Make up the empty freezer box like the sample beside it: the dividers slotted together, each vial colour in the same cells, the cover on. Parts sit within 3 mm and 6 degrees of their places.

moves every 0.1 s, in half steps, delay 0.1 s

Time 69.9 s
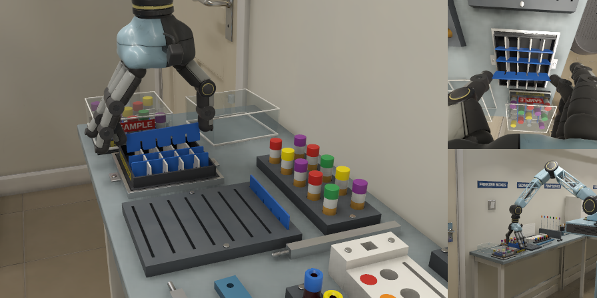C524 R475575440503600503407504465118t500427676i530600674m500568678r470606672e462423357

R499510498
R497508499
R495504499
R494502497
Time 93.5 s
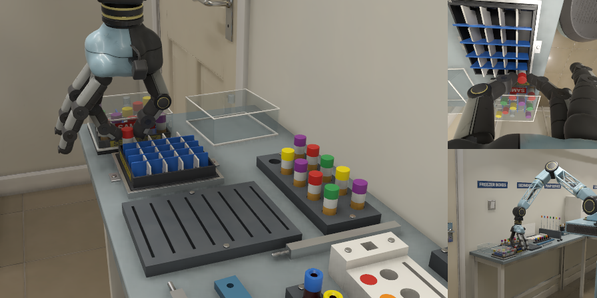C524 R460577443495599513406500465015t500479675i530600674m500517677r470601674e462423356

Rt500502499m500497499
Rt500499500m500499500
Rm500501500
Rt500499500
Rt500499500m500501500
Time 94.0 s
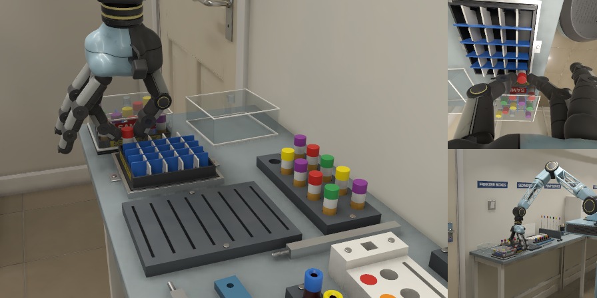C524 R460577444495599513406500465018t500478675i530600674m500519678r470601674e462423356

Rt500498500m500501500
Rt500497500m500503500
Rt500497500i500503498m500504500r500503498
Ri500513492m500504500r500513492
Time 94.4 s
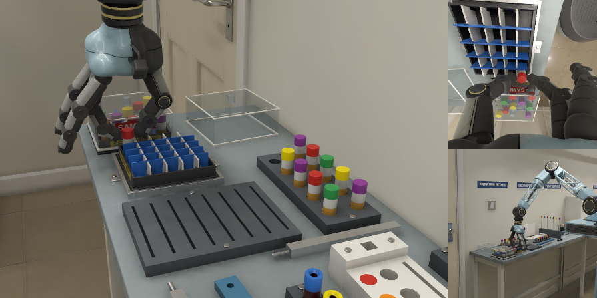C524 R460577444495599513406500465021t500476675i530600674m500520678r470601674e462423356

Ri500518489m500503500r500516490
Rt500499500i500518488r500516489
R500498500i500512491r500512491
R500492500i500506495r500508493
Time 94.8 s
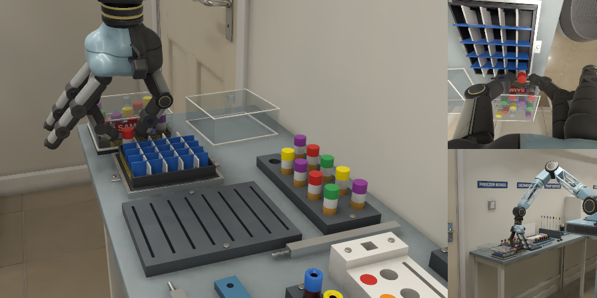C524 R460576444495599513406500465026t500474676i530621661m500524678r470619662e462423356

R500484500i500504497r500505495
R505472497r500502498
R513462490500502500500r500505496e496486465
R532466479501506502500r500505496e499490454
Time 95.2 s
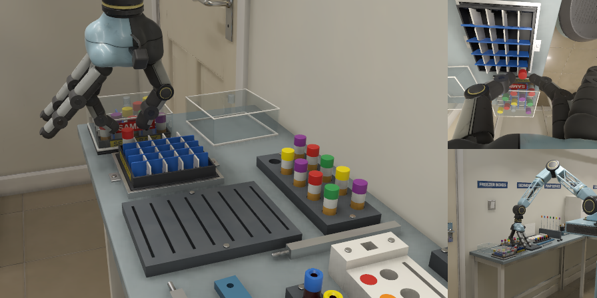C524 R460572443495599513406500465027t500474676i530623658m500524678r470620661e461421354

R554482465501512502500i500502498e506500450
R570494457501516502500
R580500450499520503500
R585502447499524503500
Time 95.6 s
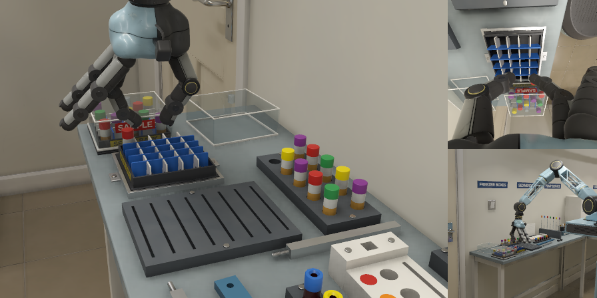C524 R473568435495599514403499475027t500474676i530623659m500524678r470623658e462420344

R586500446501528502500
R585500447501530502500
R585500447500530504500
R585500447500532504500
